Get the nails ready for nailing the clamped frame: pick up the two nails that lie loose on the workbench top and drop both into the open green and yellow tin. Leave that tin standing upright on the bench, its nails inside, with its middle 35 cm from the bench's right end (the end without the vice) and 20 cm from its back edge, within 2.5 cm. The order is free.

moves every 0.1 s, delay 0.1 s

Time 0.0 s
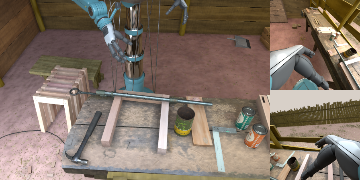C543 R489630448572568487479504402096t515488623i521606624m504606625e419591539 L558642554459567438411457512096t515512623i521394624m504394625e524603654

hold
Rm500498500
Ri498500500m500481499
Ri496500500m500456485
Ri495500500m501445462
Rm502458456
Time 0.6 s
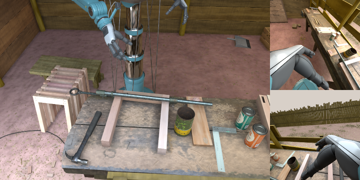C543 R489630448572568487479504402087t515488623i518605624m504573618e419591539 L558642554459567438411457512096t515512623i521394624m504394625e524603654

Ri498500500m502482468
hold
Rm500499493
Ri499499500
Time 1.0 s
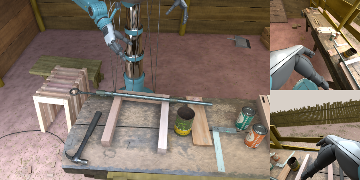C543 R489630448572568487479504402072t515488623i516605624m506544578e419591539 L558642554459567438411457512096t515512623i521394624m504394625e524603654

R500499495500500501500t500506501i499494501m500500497
R501496488500500502500t500511501i500489501
R502493479500499504500t500512501i500486498
R502491472500499505500t500511499i500487493
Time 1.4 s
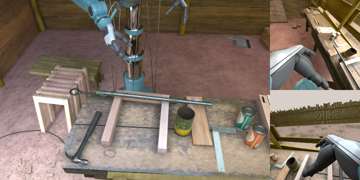C543 R489629445571569487479504402059t515496624i515596625m506544575e419591536 L558642554459567437411457512096t515512623i521394624m504394625e524603654

R502489464500499506500t500511493i500487485
R503487458500499508500t500512486i501488485
R504486455500498509500t500511484i501490490
R504486455500498508500t501509488i502490496
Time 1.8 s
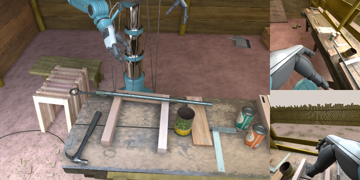C543 R490625429564576489481502402035t516511615i516578609m506544574e420591521 L558642554459567437411457512096t515512623i521394624m504394625e524603654

R503487458500499507500t501511494i501490499
R503488464500499507500t501510498i501495500
R502491472500499506500t501511499i500495500e506487469
R501493480500500504500t501508500i501496500
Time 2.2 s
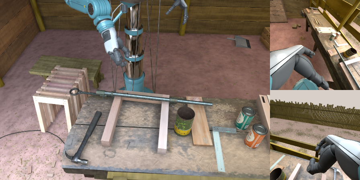C543 R491620412556582491483501401018t517523607i517568608m506544574e423586501 L558643554459567438411457512096t515512623i521394624m504394625e524603654

R501496488500500502500t500500499i501494498m500500499
Rt500496500i500498500m500499500
Rt500500501
R500500500t500503500
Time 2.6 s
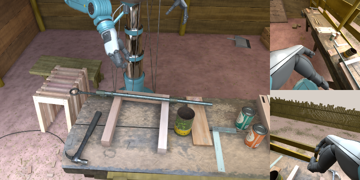C543 R491618408554584491483501401013t517526606i518564607m506543574e425583495 L558642554459567438411457512096t515512623i521394624m504394625e524603654

Rt500504500
R500501500t500507497i501493497m500501498 L500501500
R500504500t501513494i502487493m500500497e501506502 L500503500e497503498
R500507500t500500501i500501500m500501500e503511503 L500507500e494507497
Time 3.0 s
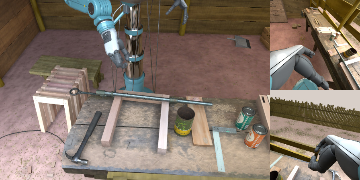C543 R491619408554584491483500401005t517532605i518561606m506543573e425583495 L558643554459567438411457512096t515512623i521394624m504394625e524603654

R500510500t500496502i499506503m500500502e504516503 L500511500e493511497
R500514500t500493503e503519503 L500514500e494514497
R500518500e503522503 L500517500e494518497
R500520500e503524502 L500520500e495520497
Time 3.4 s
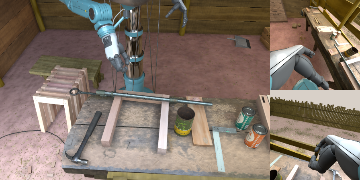C543 R491624408554584491483500401008t518531606i518563608m506543574e426589496 L558648554459567438411457512096t515512623i521394624m504394625e522607653

R500523500e504526503 L500523500e495521497
R500526500e504527503 L500526500e495521497
R500526500e504526503 L500526500e495521497
R500523500e503525502 L500524500e496521498
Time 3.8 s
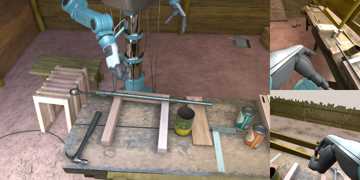C543 R491634408554584491483500401009t518530606i518564608m506543574e428600497 L558658554459567438411457512096t515512623i521394624m504394625e519616652

R500521500e502524501 L500521500e497521498
R500522500e502524501 L500522500e497521498
R500521500e502523501 L500521500e497521498
R500521500e502523501 L500521500e497521498
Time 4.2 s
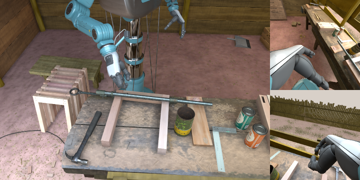C543 R491644408554584491483500401009t518530606i518564608m506543574e429610498 L558668554459567438411457512096t515512623i521394624m504394625e518625651

R500522500e502523501 L500521500e498521498
R500523500e503524501 L500522500e498521498
R500521500e502523501 L500521500e498521498
R500522500e502523501 L500522500e498521498
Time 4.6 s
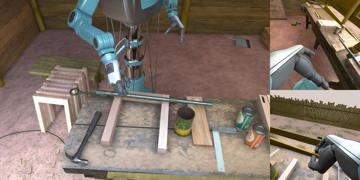C543 R491653408554584491483500401009t518530606i518564608m506543574e430620498 L558677554459567437411457512096t515512623i521394624m504394625e517634650

R500521500e502523501 L500521500e498521498
R500521500e502523501 L500521500e498521498
R500522500e502523501 L500522500e498521498
R500522500e502523501 L500522500e498521498
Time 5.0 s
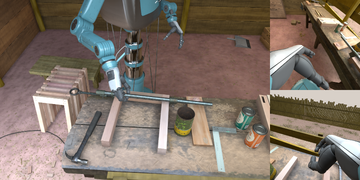C543 R491662408554584491483500401009t518530606i518564608m506543574e431630499 L558686554459567438411457512096t515512623i521394624m504394625e516643650

R501522500e502523501 L500523500e498521498
R501521500e502523501 L500522500e498520498
R500521500e502522501 L499521500e498520499
R500522500e502522501 L500521500e498520499
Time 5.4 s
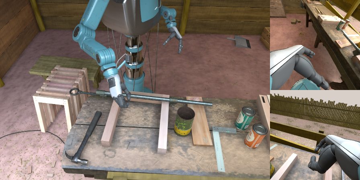C543 R491672408554584491483500401009t518530606i518564608m506543574e432640499 L558696554459567438411457512096t515512623i521394624m504394625e515651649

R500521500e502522501 L500521500e498520498
R500520500e502522500 L500520500e498520498
R500521500e502522501 L500521500e498520498
R500523500e502522501 L500522500e499520498
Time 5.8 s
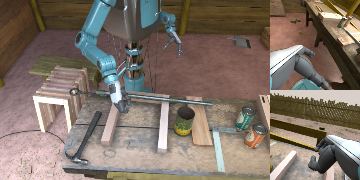C543 R491680408554584491483500401009t518530606i518564608m506543574e432649500 L558704554459567438411457512096t515512623i521394624m504394625e514660648

R500521500e502522501 L500521500e499520498
R500520500e502522501 L500520500e498520498
R500522500e502523501 L500522500e498520498
R500522500e502523501 L500522500e498520498
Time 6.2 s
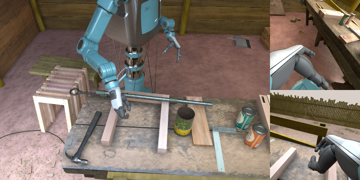C543 R491690408554584491483500401009t518530606i518564608m506543574e433659500 L558713554459567438411457512096t515512623i521394624m504394625e513668648

R500522500e502523501 L500522500e498520498
R500523500e503523501 L500523501e498519498
R500522500e503522501 L500523501e498519498
R500521500e503522501 L500521500e498519498
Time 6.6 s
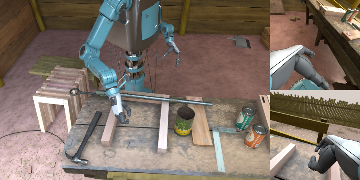C543 R491699408554584491483500401009t518530606i518564608m506543574e434669500 L558723554459567438411457512096t515512623i521394624m504394625e512677647

R500521500e503522501 L500521499e498519497
R500522500e503522501 L500521500e498518497
R500520500e503522501 L500519500e497517497
R500517500e502521500 L500517500e497517497
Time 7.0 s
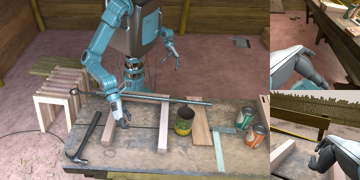C543 R491708408554584491483500401009t518530606i518564608m506543574e435678501 L558732554459567438411457512096t515512623i521394624m504394625e511684646

R500513500e502519500 L500514500e497515497
R500509500e502514500 L500510500e497510497
R500505500e502508501 L500506500e497505497
Re502504501 Le498502498
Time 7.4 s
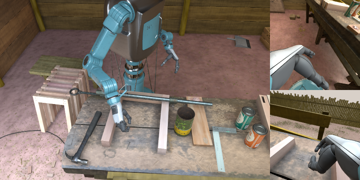C543 R491713408554584491483500401009t518530606i518564608m506543574e436686501 L558737554459567438411457512096t515512623i521394624m504394625e510690645

hold
hold
R505506499
R511511497
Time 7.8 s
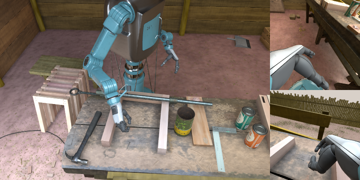C543 R491713408554584491483500401009t518530606i518564608m506543574e437687501 L558737554459567437411457512096t515512623i521394624m504394625e509691645

R518517495
R523522494499500500500
R525527493
R524529493
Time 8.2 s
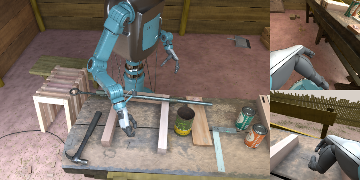C543 R499721406554584491483500401009t518530606i518564608m506543574e442690499 L558737554459567437411457512096t515512623i521394624m504394625e509691645

R519528495
R512524497
R506518499
R502514500
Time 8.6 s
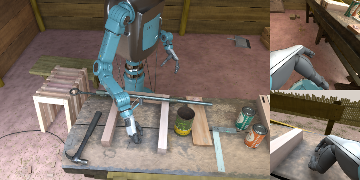C543 R506732404554584491483500401009t518530606i518564608m506543574e450693498 L558737554459567437411457512096t515512623i521394624m504394625e509691645

R500511500
R499510501
R499510501
R499510501i499501501
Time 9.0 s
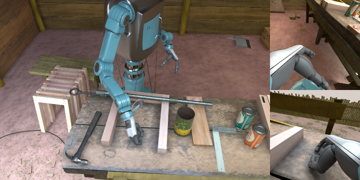C543 R506734404554583489483499401008t519530605i518563607m506543574e452693498 L558737555459566437411457512096t515512623i521394624m504394625e509691645

Rt498499501
Rt498499502i499502502
Rt498502502i499499502
Rt499504501i500497501
Ri500496501
Rt499504500i501496500
Ri500496501
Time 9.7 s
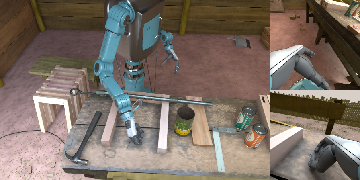C543 R506734403554583489483498401004t519533606i518561607m506543574e452693498 L558738554459567437411457512096t515512623i521394624m504394625e510691645

Ri500496501
R500510502t498502501i500496501
Rt498502501i500496501
Rt498503501i500496501
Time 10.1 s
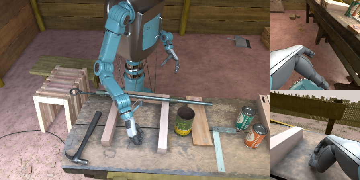C543 R506734403554583489483498401000t519535606i519557607m506543574e452693498 L558737555459567437411457512096t515512623i521394624m504394625e510691645

Ri500496501
Rt498503501i500496501
Rt498503500
hold
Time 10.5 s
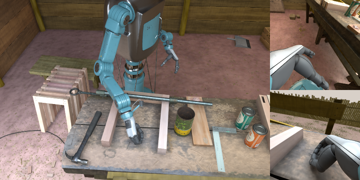C543 R506734403554583489483498401000t520538606i519552607m506543574e452693498 L558737555459566437411457512096t515512623i521394624m504394625e510691645

Rt498503500
Rt498499500
Rt498502499i500498499m500500498
Rm500500497
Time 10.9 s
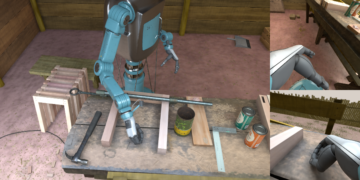C543 R506734403554583489483498401000t520538606i519552607m506543574e452693498 L558737555459566437411457512096t515512623i521394624m504394625e510691645

Ri500498499m500500497
Rm500500497
R499506502m500500497
R499502502
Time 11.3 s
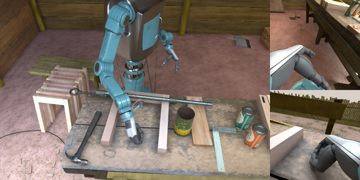C543 R506734403554583489483499401000t520538605i519552606m506544571e452693498 L558737555459566437411457512096t515512623i521394624m504394625e510691645

R499498502m500500497
R499494502
R500491501m500500497
R500490500i500498500m500501498
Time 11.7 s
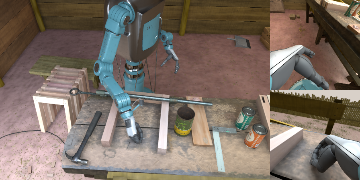C543 R506733404554584490483500401000t518538606i519552607m507544567e451693498 L558737554459567437411457512096t515512623i521394624m504394625e509691645

R500490499m500501500
R500491500t500502499m500500501
R500494500
hold
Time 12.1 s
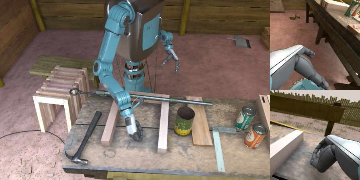C543 R506729404554584490483500401000t518538606i519551608m507544567e451693497 L558737554459567437411457512096t515512623i521394624m504394625e509691645

hold
hold
R500492500
R500483501500502500500
R501472501500504499500
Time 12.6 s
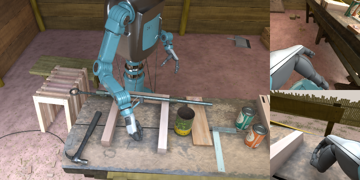C543 R506727404554584490483500401000t518538606i519551608m507544567e450693497 L558737554459567437411457512096t515512623i521394624m504394625e509691645

R503464502500505499500
R509457502499507499500
R516455504499509498500
R525458507499511498500
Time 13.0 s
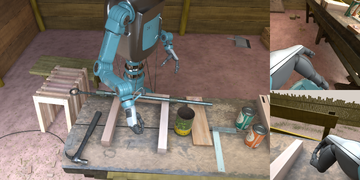C543 R508713404554583486476499403000t518538606i519551608m507544567e452693496 L558737554459567437411457512096t515512623i521394624m504394625e509691645

R532463510499512498500e531504491
R538470511499513497500e538504492
R543477512499514497500e545504494
R546482513499514497500t500502499i500498498
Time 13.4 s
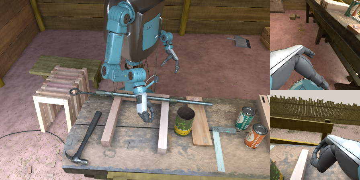C543 R520697407553581475459499409000t518539606i519551608m507544567e465695493 L558737554459567437411457512096t515512623i521394624m504394625e509691645

R548486514499513497500t500503499i500497498
R549493514499512498500m500500499
R549499513499511498500t500502499i500498499e543495505
R544504512499509498500m499500500e529493500
